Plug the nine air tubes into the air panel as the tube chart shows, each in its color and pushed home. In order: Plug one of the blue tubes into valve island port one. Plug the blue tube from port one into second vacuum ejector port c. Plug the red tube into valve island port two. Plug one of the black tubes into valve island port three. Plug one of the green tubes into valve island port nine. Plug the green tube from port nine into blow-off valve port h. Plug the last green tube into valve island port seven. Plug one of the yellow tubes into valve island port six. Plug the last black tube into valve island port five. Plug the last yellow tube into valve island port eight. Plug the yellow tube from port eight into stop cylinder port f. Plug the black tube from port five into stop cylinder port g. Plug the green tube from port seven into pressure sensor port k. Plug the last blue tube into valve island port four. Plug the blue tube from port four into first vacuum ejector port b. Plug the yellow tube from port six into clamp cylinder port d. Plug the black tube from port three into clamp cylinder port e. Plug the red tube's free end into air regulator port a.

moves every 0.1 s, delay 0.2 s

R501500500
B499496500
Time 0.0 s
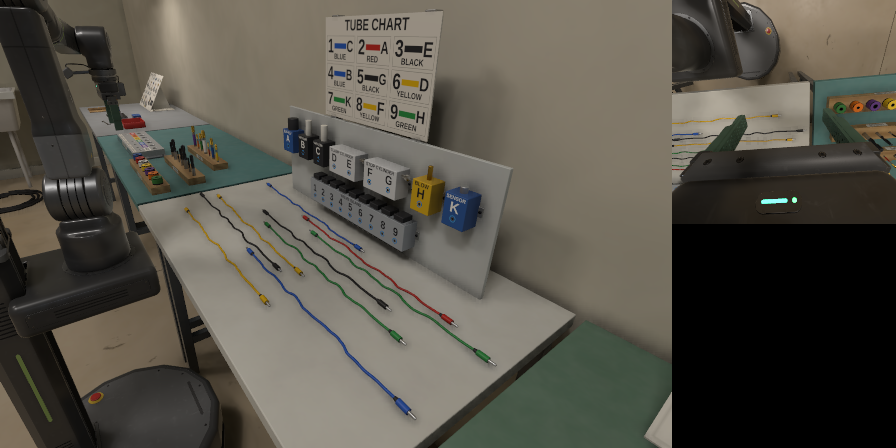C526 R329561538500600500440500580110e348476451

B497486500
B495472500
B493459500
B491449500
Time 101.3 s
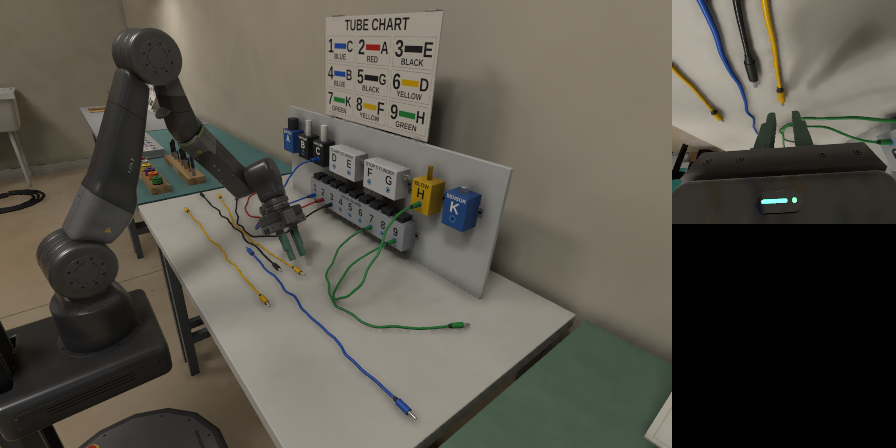C526 R476626458540582459572500569022e407507449

R499507498500499500500
R499514497
R499518498500499500500
R499519499
R499516499
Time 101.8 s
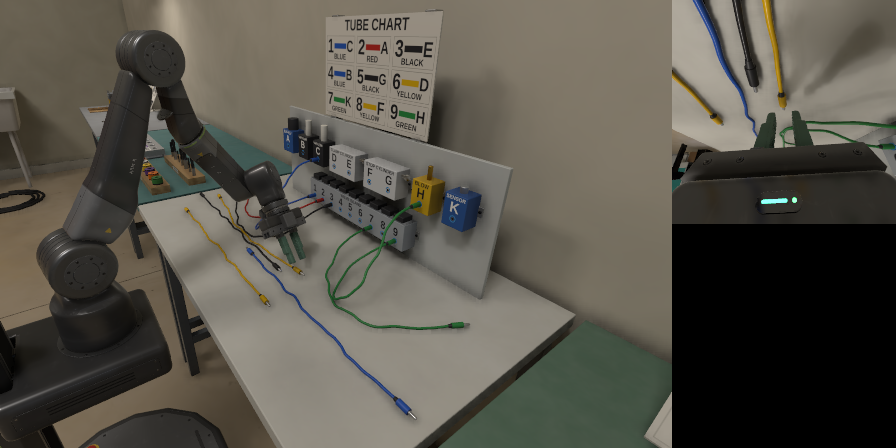C526 R476630458540582459572500570022e408508450

R499509499500500500478
R499504499
hold
R500500499
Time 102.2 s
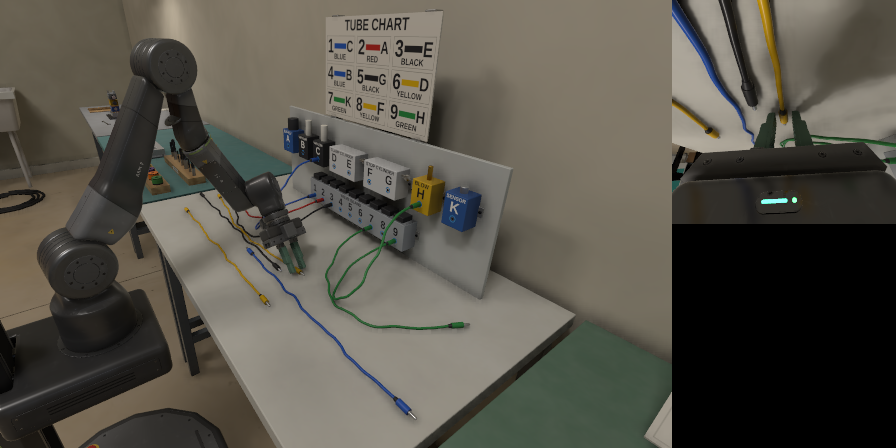C526 R476636458540582459571500570022e412512454

hold
hold
hold
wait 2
R500491499500497501500
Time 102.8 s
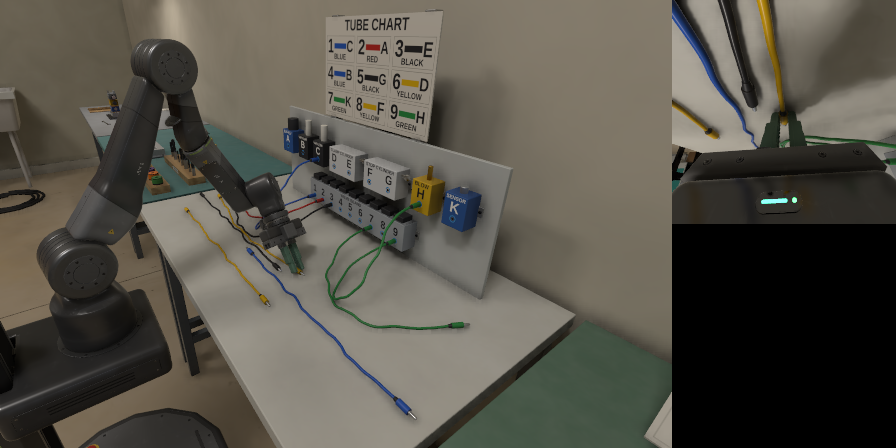C526 R476636458540582459571500570011e412512454

R501482501500494501500
R505474506500490500500
R511471514500486499500
R518473522500483500500
R521478526500482500500
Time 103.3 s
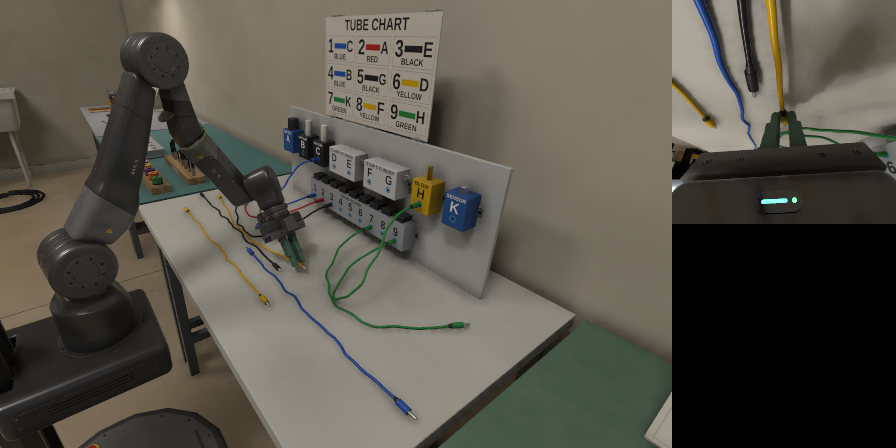C526 R477630459543582463565501576011e408508450

R522482527500481500500
R521484526501481499500
R520487524501481499500
R518490522500481500500
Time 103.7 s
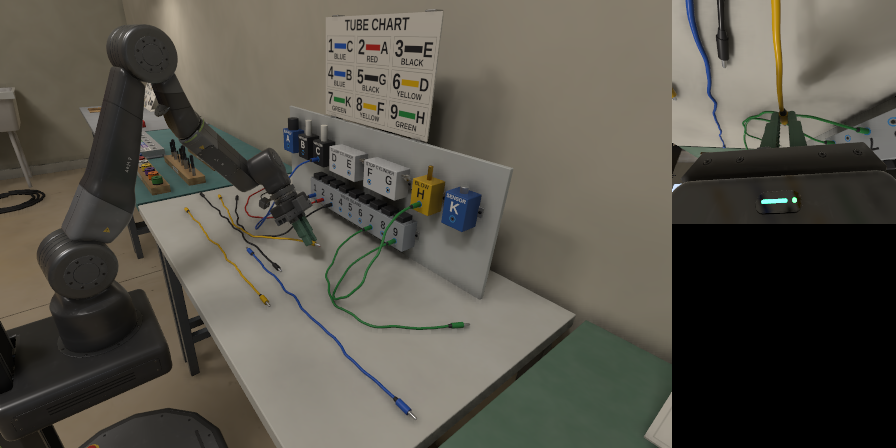C526 R485620470551582475542501591011e406506447

R516494520500481500500
R515497518500480500500
R514499516501480500500
R512501515501481500500
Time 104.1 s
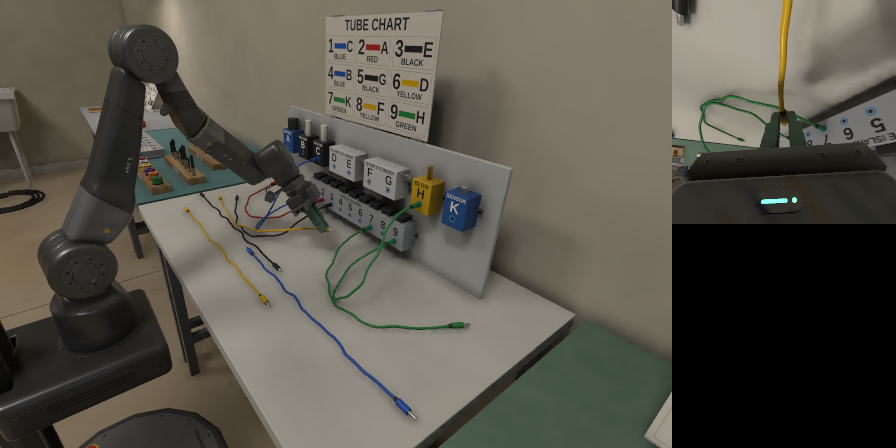C526 R494616480556582491515501599011e407506446

R511502515500481500500
R511502514500481499500
R511502513501481500500
R511503514501481500500
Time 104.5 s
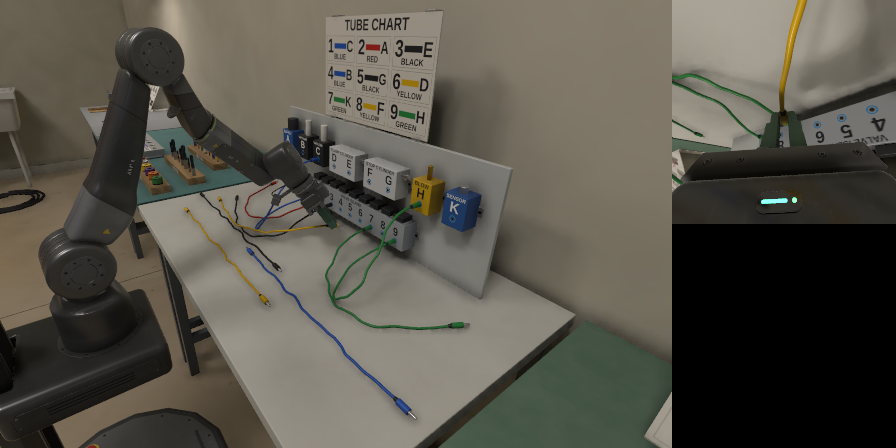C526 R499617487556582508486501599011e410507446

R512504514500482500500
R513505514499483500500
R513506514500484500500
R513507513500486500500
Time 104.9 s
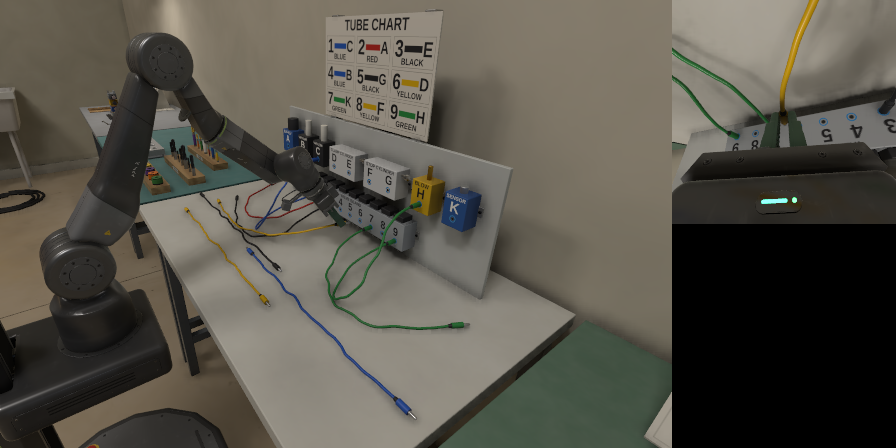C526 R505618494552582524459500591011e414509447

R511506510500490500500
R507503507500494500500
R502501503500497500500
hold
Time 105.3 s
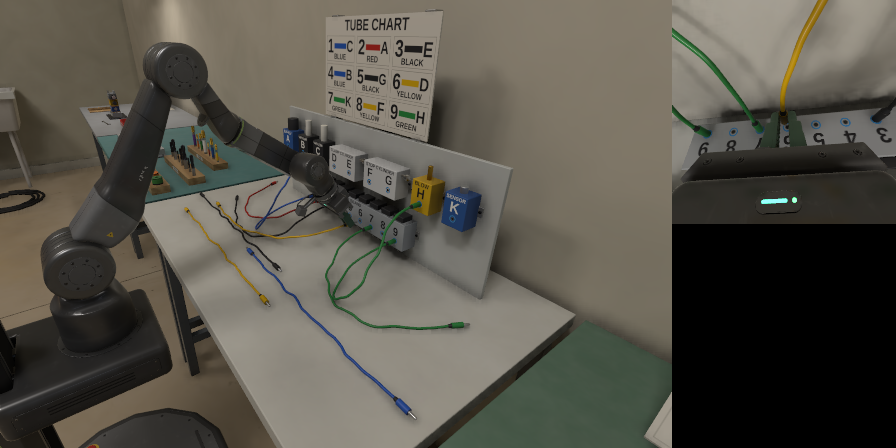C526 R511622499546582533442500581011e420513449

hold
hold
hold
hold
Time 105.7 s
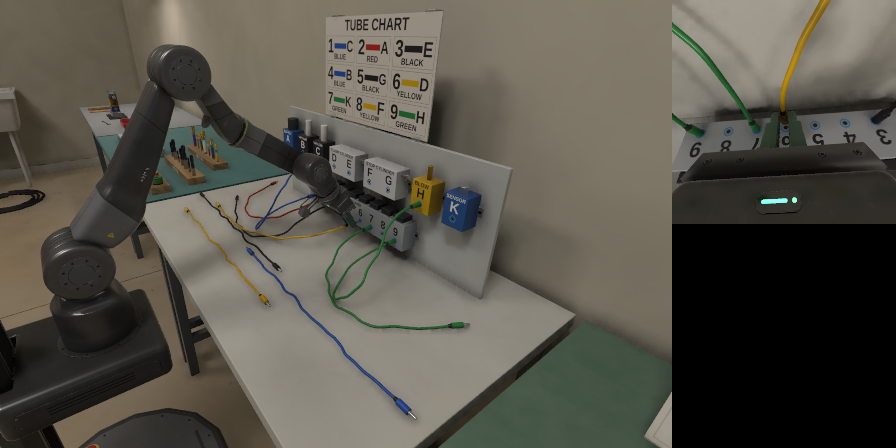C526 R511622500545582534439500580011e421514450

hold
R502499501501500499500
R504499503501500498500
R506499505
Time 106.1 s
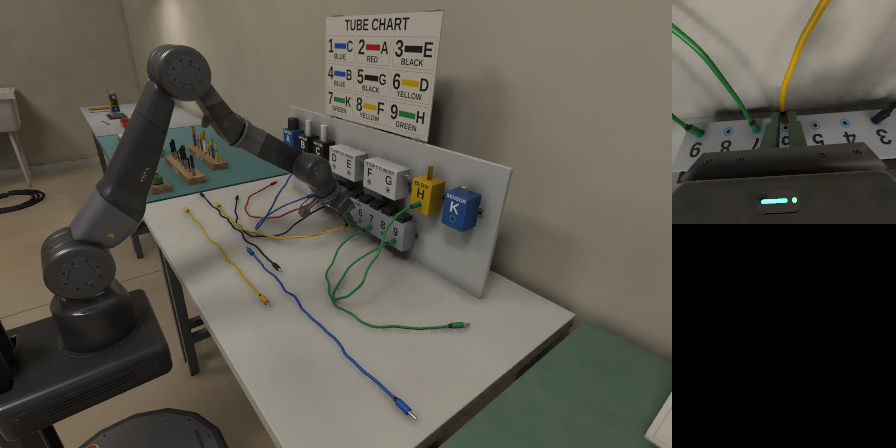C526 R511622500545582535439500580011e421514450

R507499506
R508499506
R510500507501500499500
R509500506
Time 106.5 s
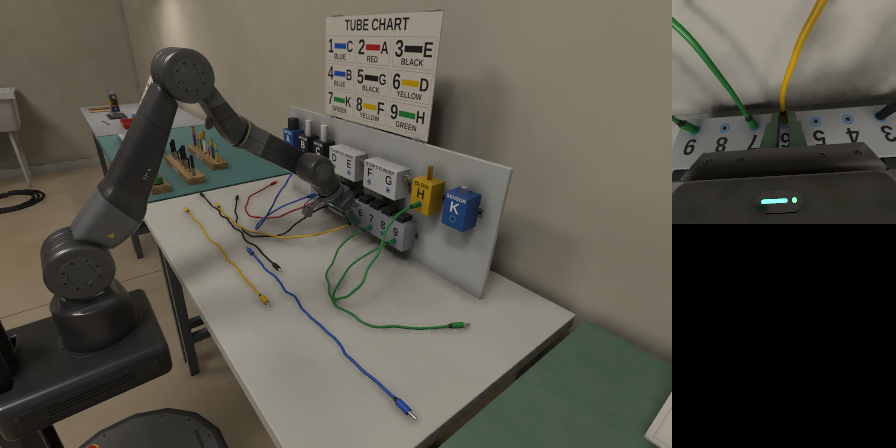C526 R514622502546581535440500580011e422515451

R509500506
R507500505
hold
R503500501
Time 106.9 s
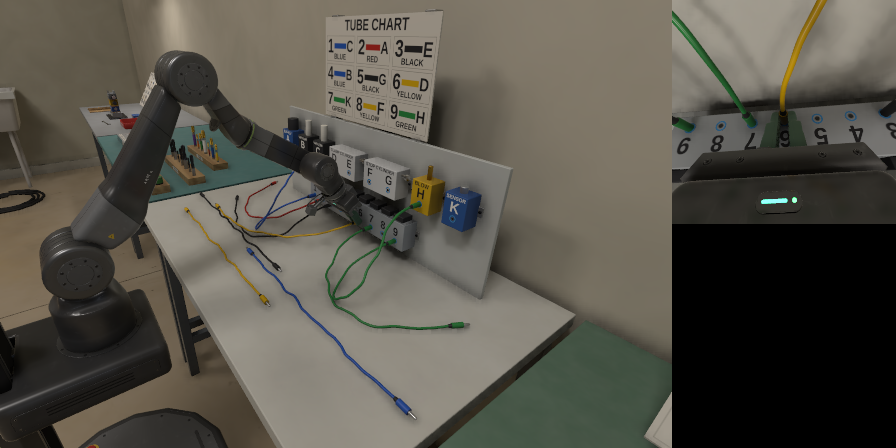C526 R516622504546582535440500580011e423517452

R500500499
R499500499
hold
hold
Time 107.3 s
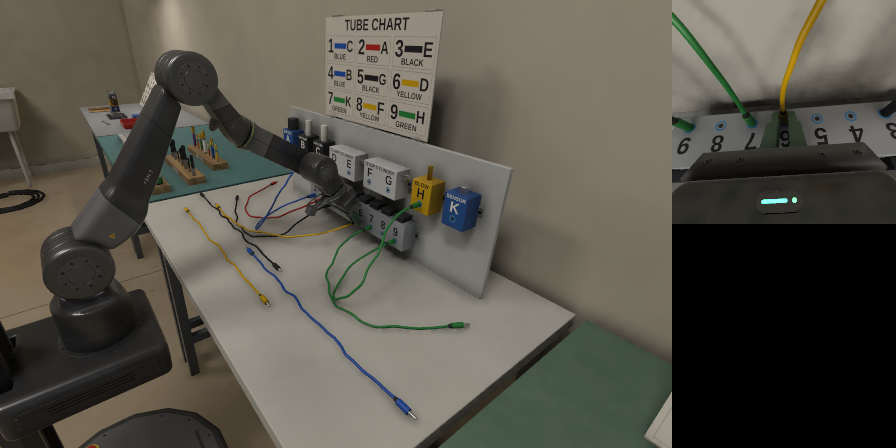C526 R516622504547581536439500580011e423517452

R499499499500500500511
hold
hold
hold
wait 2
